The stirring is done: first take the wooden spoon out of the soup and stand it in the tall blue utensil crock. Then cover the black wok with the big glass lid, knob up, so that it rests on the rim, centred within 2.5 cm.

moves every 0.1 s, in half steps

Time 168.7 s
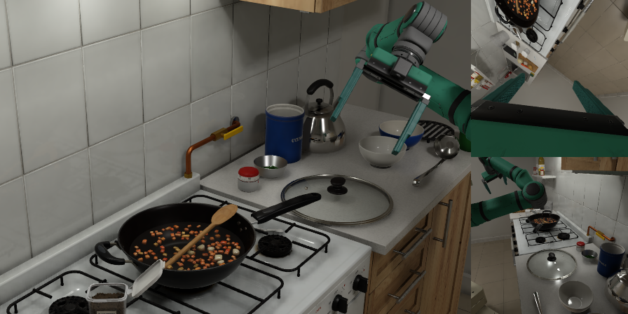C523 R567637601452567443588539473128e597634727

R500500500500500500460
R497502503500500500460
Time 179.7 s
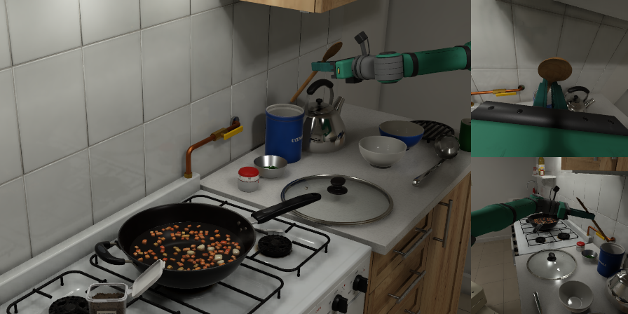C523 R562658789441523577579500561010e699638752

R482526522493500495500
R476538532488500492500
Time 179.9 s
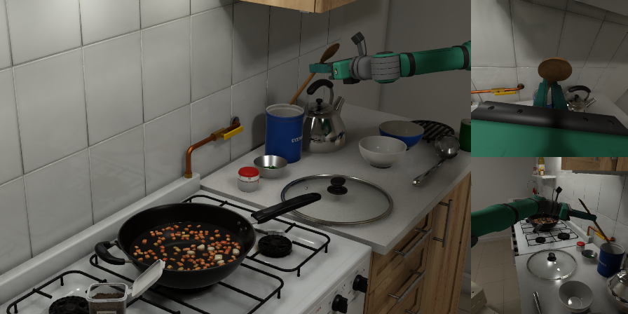C523 R560661792441526577580500561010e698638753

R469550538483498487500
R469556538480498484500
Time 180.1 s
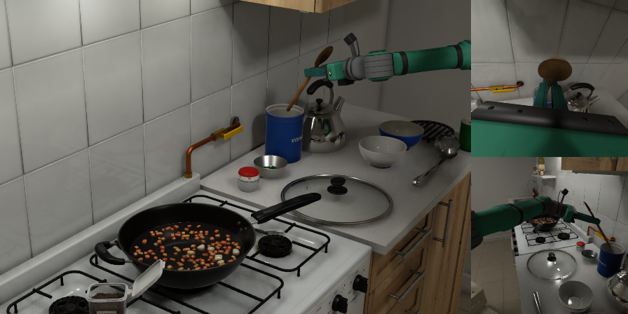C523 R557666796442533575579500561010e694638754

R472554533478500482500
R479552527475500481500
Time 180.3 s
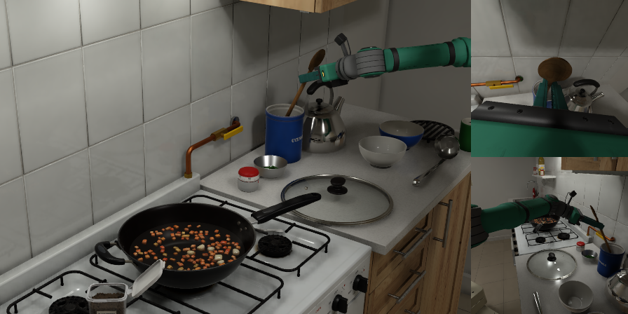C523 R555671799444540572579500561010e690636754

R482554522475500481500
R486556520477500480500e460494505
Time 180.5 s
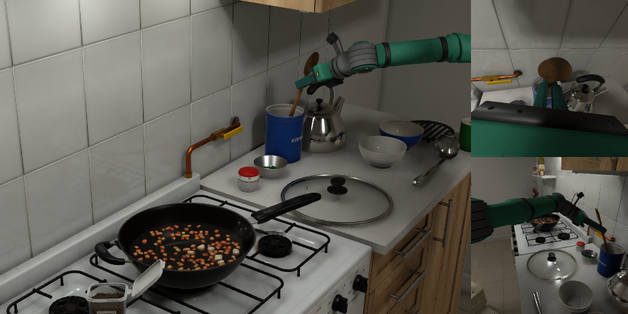C523 R552678802448553567579500561010e686634754

R487558515477500480500
R489560513478500482500
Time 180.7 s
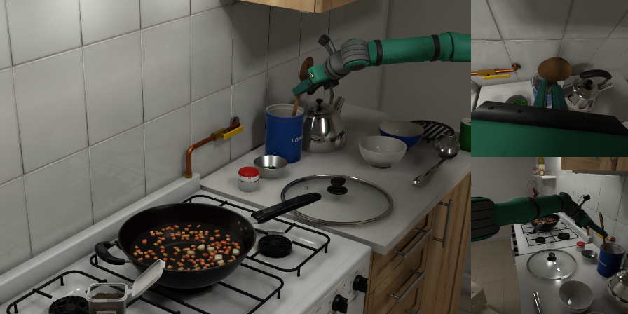C523 R551685804452562562579500561010e681634755

R492558510480500486500
R495554507485500489500
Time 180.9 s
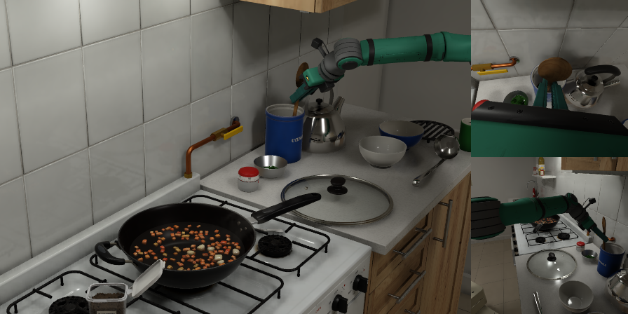C523 R550691805456570557579500561010e677635756

R498540502490500492500
R500526500495500495500
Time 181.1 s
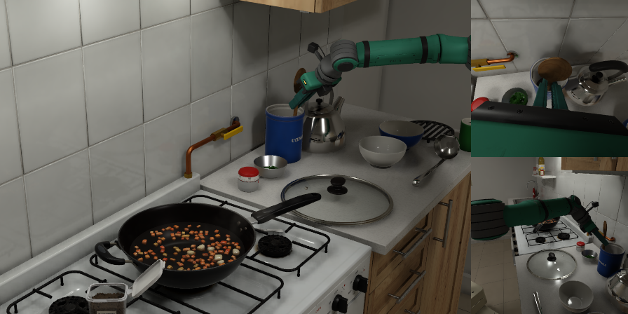C523 R549696806458573554579500561010e675636756

R502512500
hold
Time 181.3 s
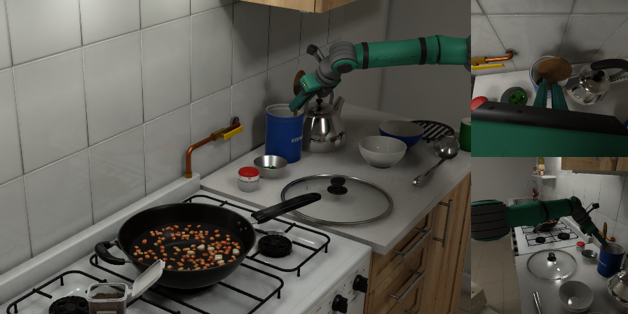C523 R549697806459573554579500561010e675637756

R502502500498500498500
hold
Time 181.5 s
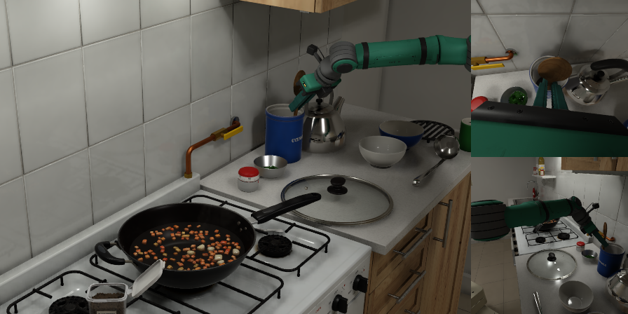C523 R549697806459574553579500561010e675637756

hold
R500504498500500498540
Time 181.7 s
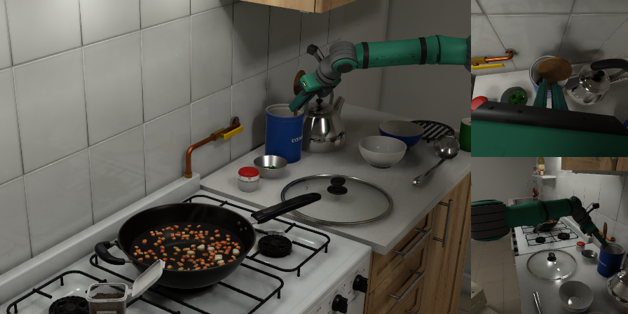C523 R549697806459574553579500561010e675637756

R500504498500500498540
R500500500500500500540
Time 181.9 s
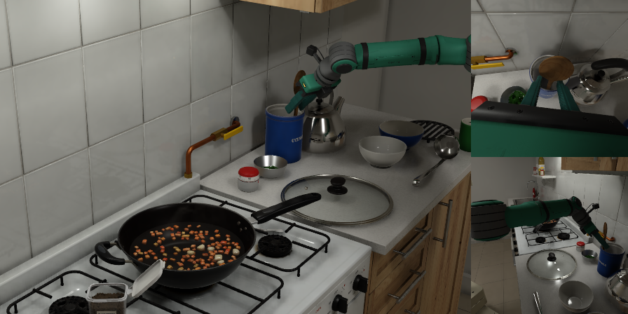C523 R549698806459574553579500561050e674637756

R502498502498500500515
R500498500
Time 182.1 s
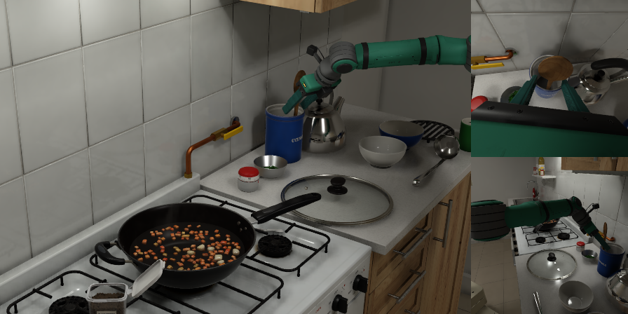C523 R550698806459574553579500561065e675637756

hold
hold
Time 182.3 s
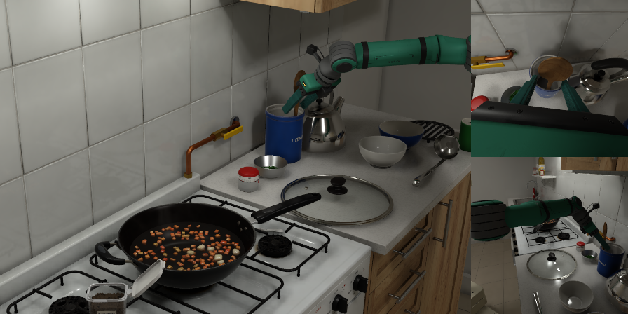C523 R549697806459574553579500561065e674637756

hold
R505494495502500500520
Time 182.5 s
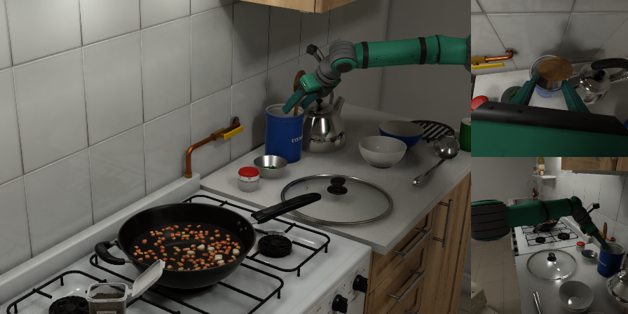C523 R549697806459574553579500561065e674637756

R510484488
R521474475
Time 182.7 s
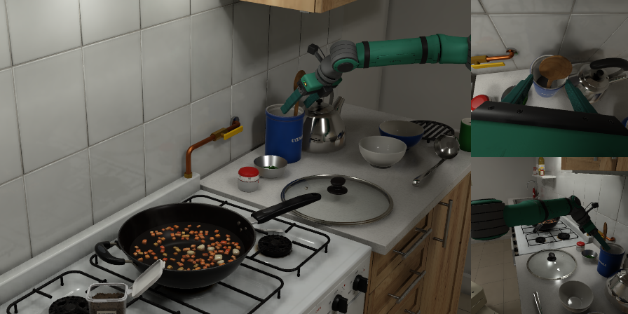C523 R550696804459574553579500561085e676635756

R532468460
R544464441498498500500
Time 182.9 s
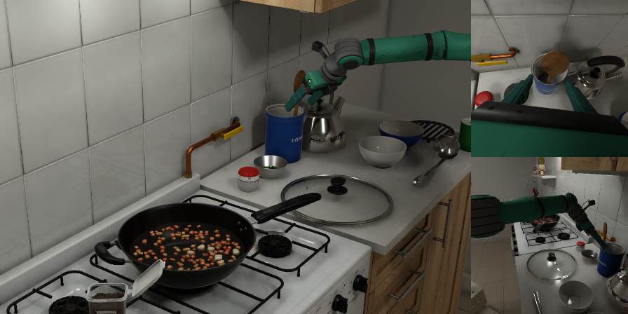C523 R554692800459574554579500561085e679632755

R549468424498496500500
R552474413498492498500e558474483
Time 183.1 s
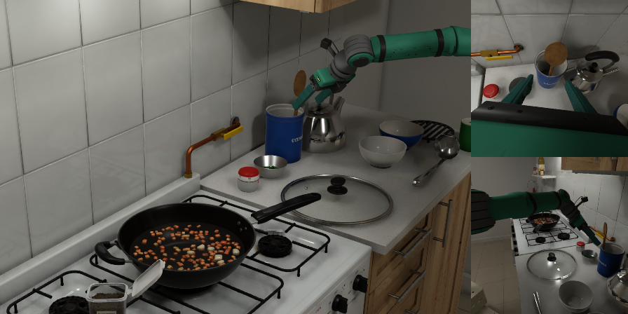C523 R558690794458574553578500562085e686629753

R547484406497488497500
R542494403497482497500
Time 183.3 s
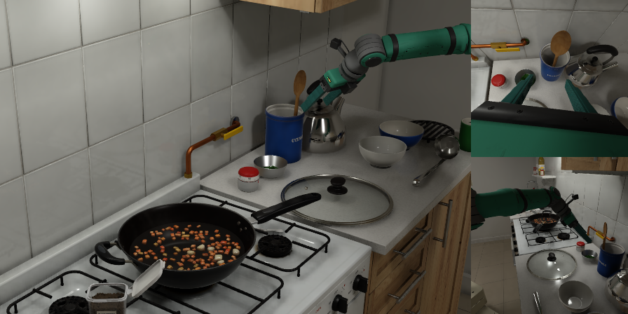C523 R564687782456575550576500566085e692626751

R537504398497478497500
R532516397497476497500
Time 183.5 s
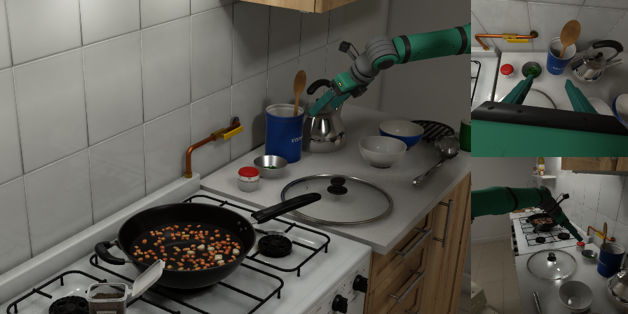C523 R568687771453575546570500571085e697625749

R528528397495474497500
R526544404495476497500
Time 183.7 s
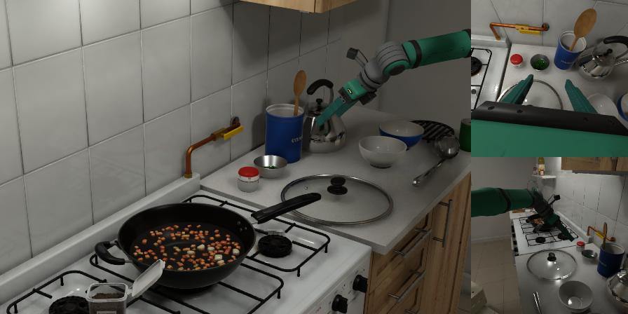C523 R571690760450576541563500578085e702625748

R523558411497480497500
R518572422497484497500
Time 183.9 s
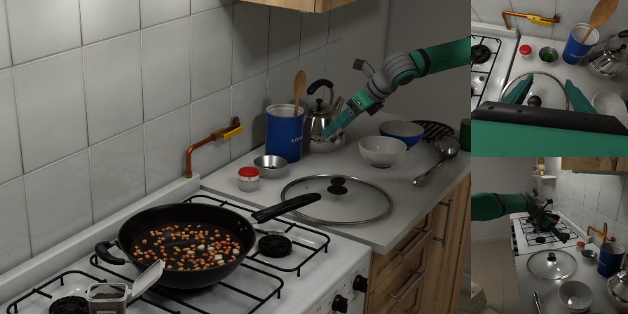C523 R574696750448577537557499582085e704628748

R517580437498488498500
R512576454
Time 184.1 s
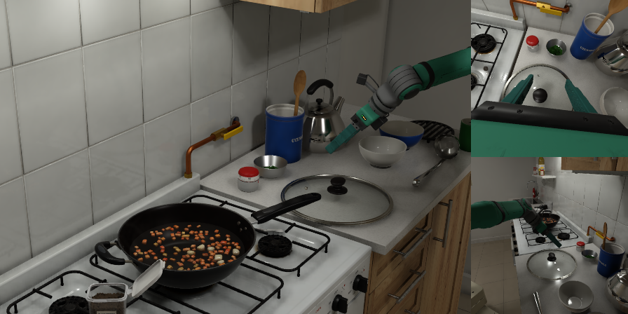C523 R575705743447578534553500585085e704633750

R510564469
R504546481498498498500
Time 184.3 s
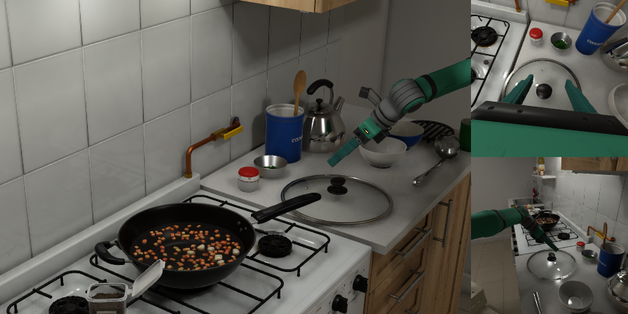C523 R576712739446577533553500585085e703639751

R504528491
R501512496
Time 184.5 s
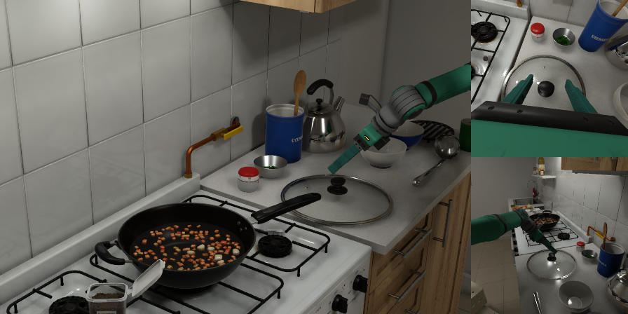C523 R577715738446578532552500585085e703641752

hold
R500500500
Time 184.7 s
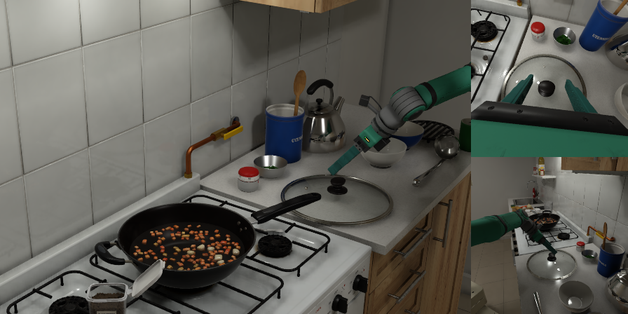C523 R577715738446578532552500585085e702642752

hold
hold
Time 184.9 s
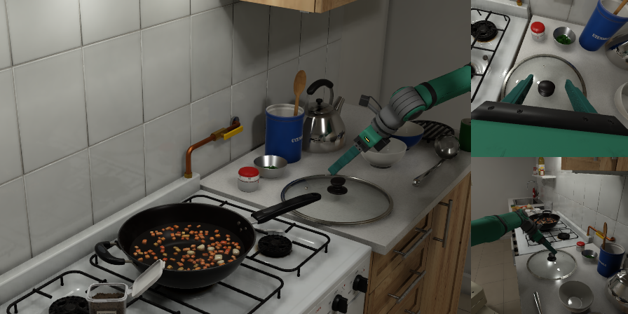C523 R577716738447578532552500585085e702642752

R500506500
R500516500
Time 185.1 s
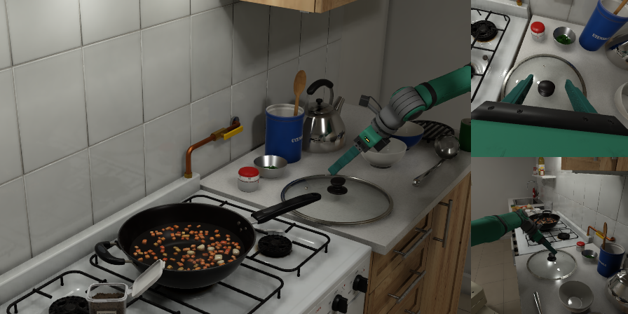C523 R577716738447578532552500585085e702642752

R498530498
R497540497
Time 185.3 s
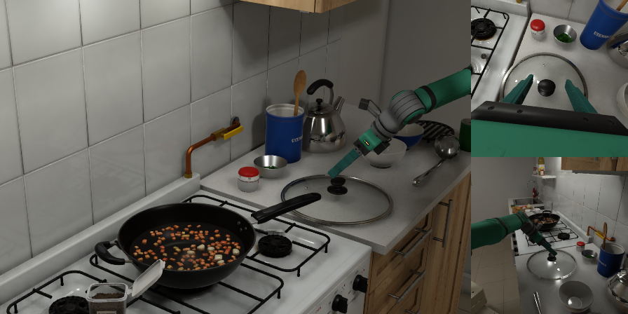C523 R577719738447578532552500585085e702645753

R495546497e492550508
R494544499
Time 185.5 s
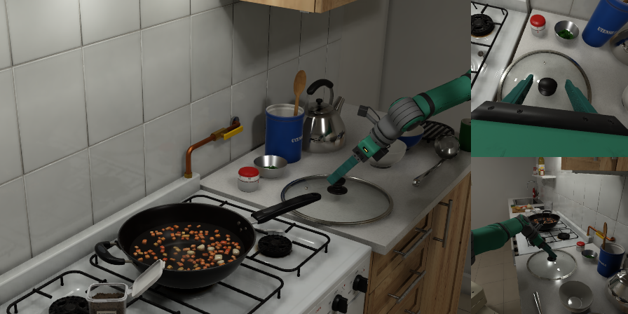C523 R576723738447578532552500585085e701650754

R494532501
R496520501
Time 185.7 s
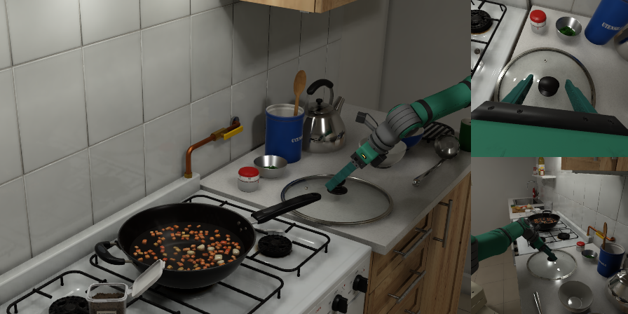C523 R575728738447578532552500585085e700654754

hold
R498502502
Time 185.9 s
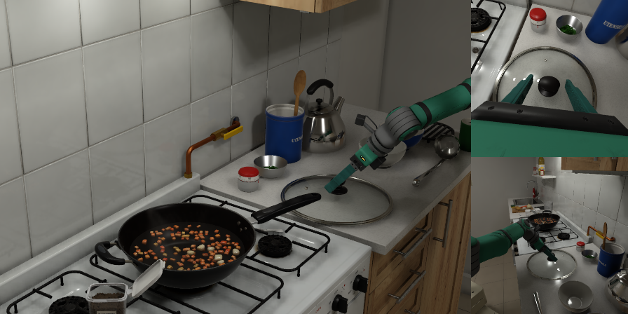C523 R575729738447578532552500585085e700655754

hold
R500500500
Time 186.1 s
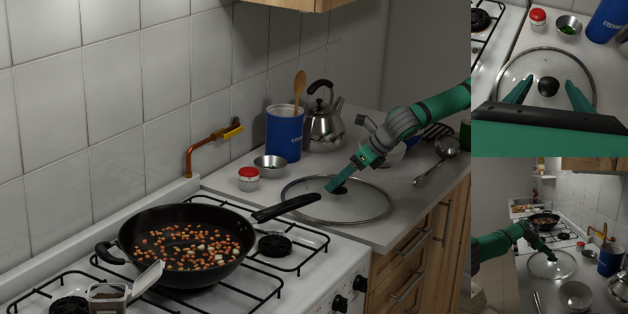C523 R575729738447578532552500585085e700655754

R500500500500500500460
R500500500500500500460
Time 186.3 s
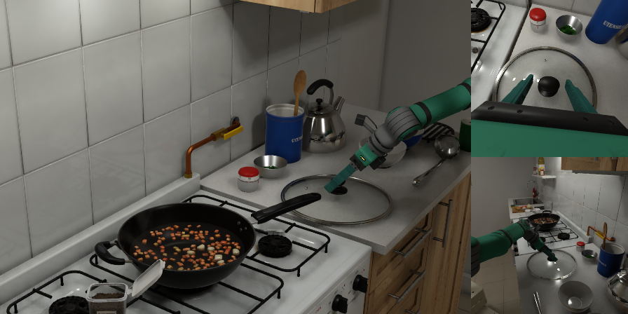C523 R575729738447578532552500585077e700655754

R500500500500500500460
R500500500500500500460
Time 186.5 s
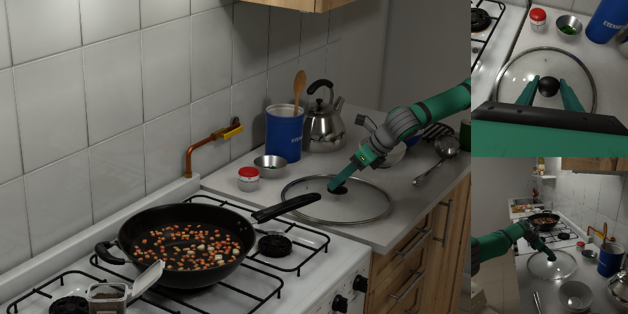C523 R575729738447578532552500585053e700655754

R500498500500500500490
R500488500500500500490
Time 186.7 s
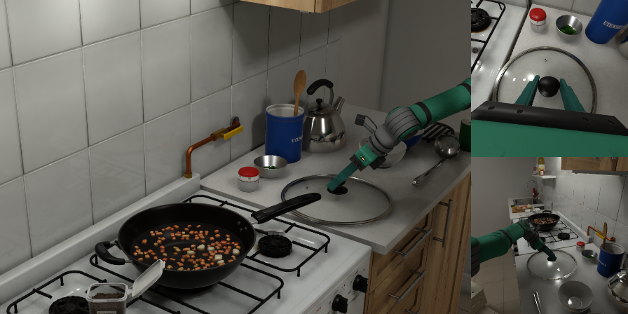C523 R575729738447578532552500585053e700655754

R500474500500500500490
R500448500
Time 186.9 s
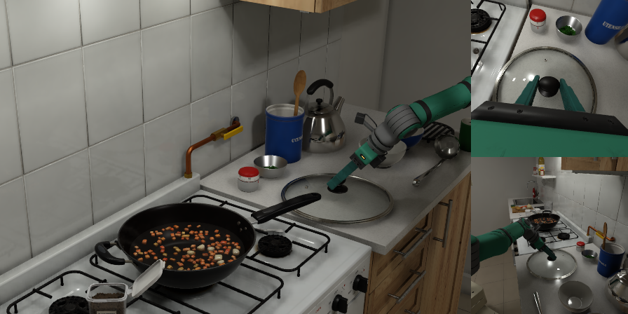C523 R575727738447578532552500585053e700653754

R502424500
R500406500
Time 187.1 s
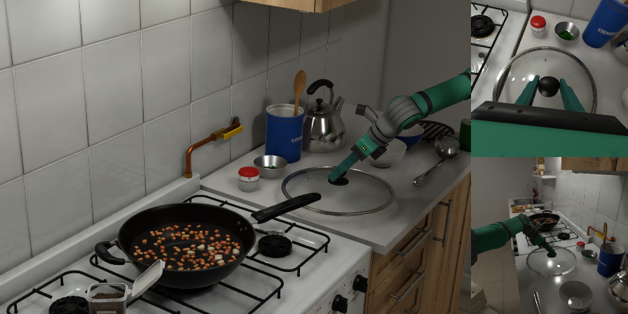C523 R575720738447579532552500585053e700646753

R500398500
R500394500
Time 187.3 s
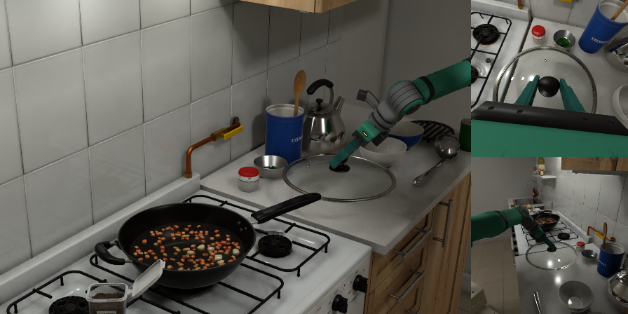C523 R575709738447579532552501585053e701637751

R498394498
R488398490e498444484
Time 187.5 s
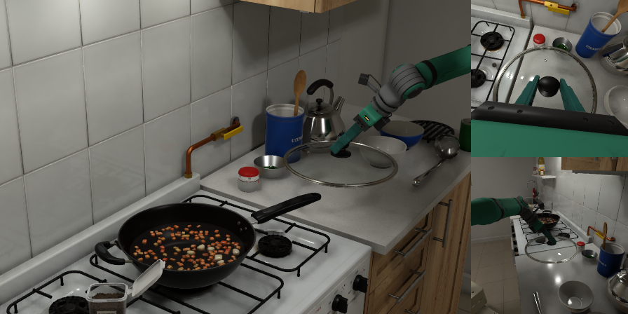C523 R575698737447579532552500585053e703628749

R474404477502498502500e478484501
R456422457502494502500e447490512
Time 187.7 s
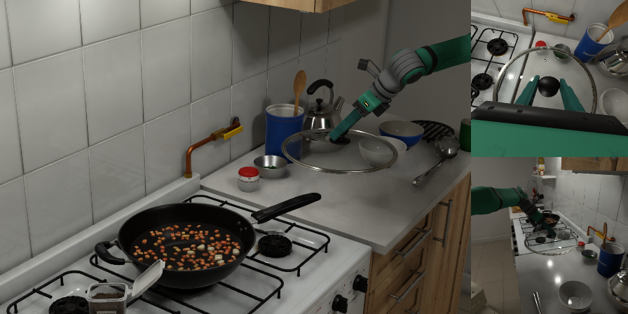C523 R573688735447579532552500586053e700625748

R439446438500492502500e419484514
R426472424500490502500e393510524
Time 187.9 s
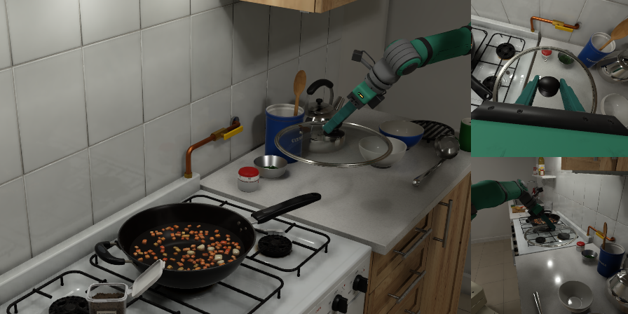C523 R566682729446578531549500587053e692623750

R421490421500490502500e380518523
R419498420500488502500
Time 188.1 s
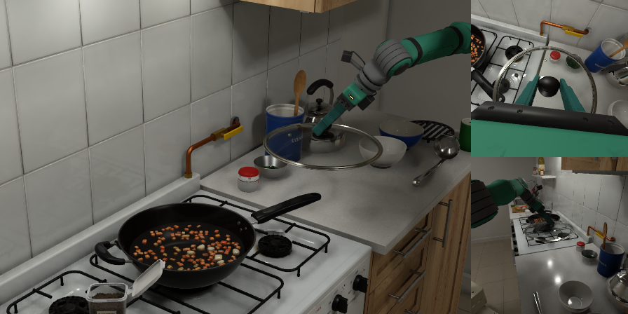C523 R558681720445578529546500589053e678625753

R422498417500488502500
R422496417500490502500
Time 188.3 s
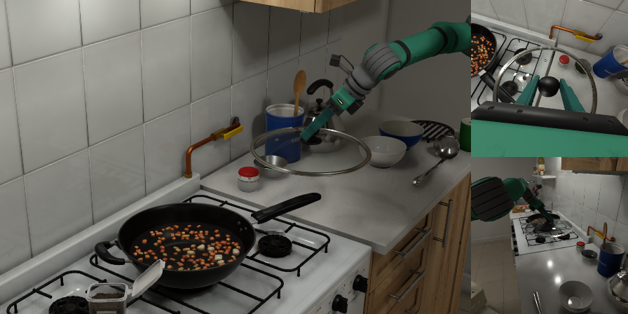C523 R549682711443578527542500591053e665623753

R423496419500490500500e379514490
R422496417500488500500e379536490
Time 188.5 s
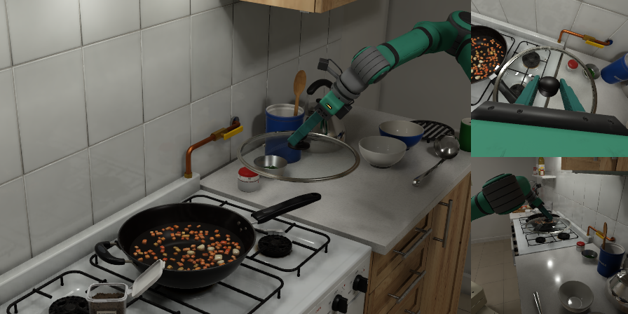C523 R540681703443578525539499592053e652624751

R423498419498488502500e387524478
R422496417498490502500e397504468
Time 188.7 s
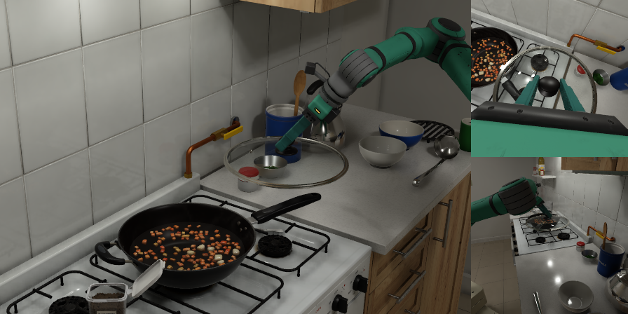C523 R531682694442578522535500594053e639627749

R423496419500490500500
R423494419500490500500
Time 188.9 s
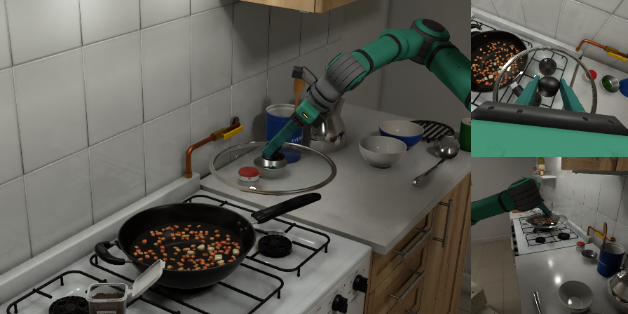C523 R523682685441578520532500595053e627627745

R424494418500490502500
R424494418500490502500
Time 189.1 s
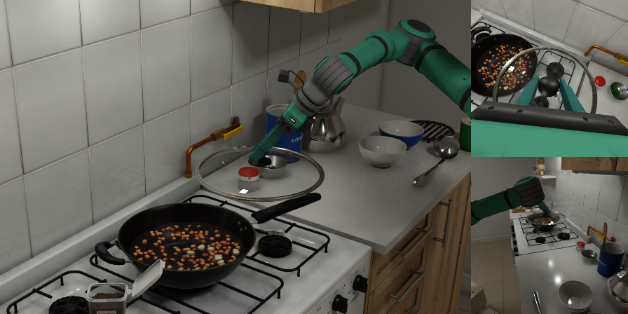C523 R514682676440578518529500596053e617626739

R423494419500490502500
R423492421498488502500e422510444
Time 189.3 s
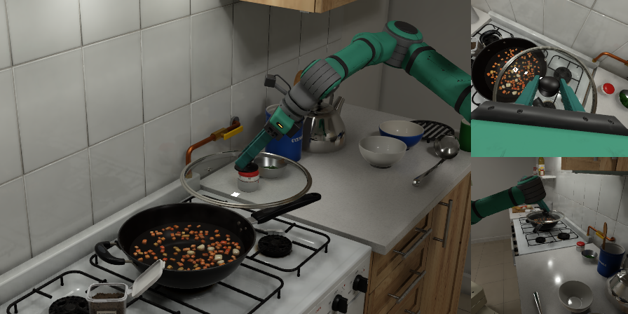C523 R505682667440578516525500597053e607626733

R423492419498488502500
R423492421500490502500
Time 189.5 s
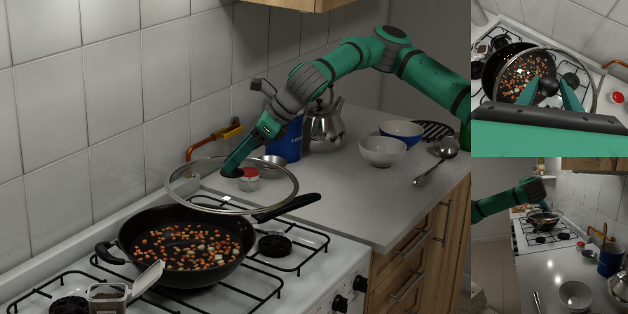C523 R497682658439578513521500598053e599628726

R423492419500490502500
R423496421500490502500
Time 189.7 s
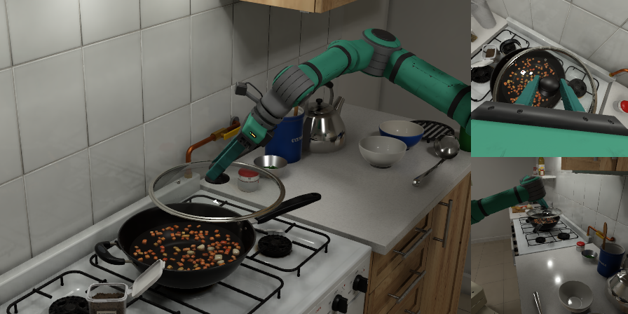C523 R488681649439578511517500599053e591628719

R428502424498490502500
R441518439500492502500
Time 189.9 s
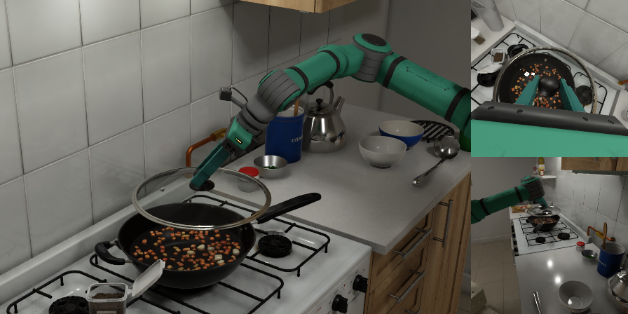C523 R480682641438578508513500599053e584629711

R458530458
R476530477500498500500
